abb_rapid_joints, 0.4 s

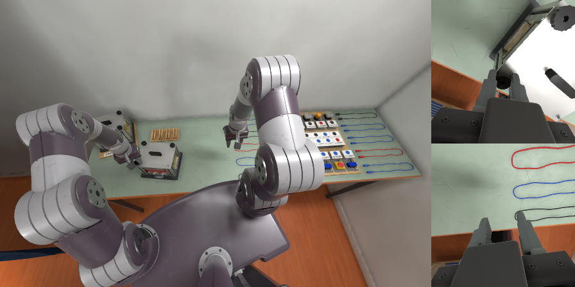R joints 15 -2 59 102 1 21 -1, 328 -259 205, 0 1 -100, -25 -97 -1, 44. L joints 2 33 37 88 1 22 -2, 445 201 148, 1 -1 -100, 2 -100 1, 23. Torso joints 830. Base. Camera 4 -26 889, 45 -19 -87, -39 -92 0
T_ROB_R: MoveAbsJ [15.0,-2.0,59.1,101.9,0.9,21.3,-1.1], vmax, fine, tool0;
T_ROB_R: g_MoveTo 44.0;
T_ROB_L: MoveAbsJ [2.0,32.8,37.0,87.9,0.9,21.7,-1.7], vmax, fine, tool0;
T_ROB_L: g_MoveTo 23.2;
Set_torso [830.2];
Set_base [0.0,0.0,0.0];

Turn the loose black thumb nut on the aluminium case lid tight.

T_ROB_R: MoveAbsJ [15.1,-2.0,59.1,101.9,1.0,21.3,-1.2], vmax, fine, tool0;
T_ROB_L: MoveAbsJ [1.8,32.9,37.1,87.8,0.3,21.8,-57.2], vmax, fine, tool0;
T_ROB_L: g_MoveTo 14.6;
Set_base [0.0,-0.1,0.0];
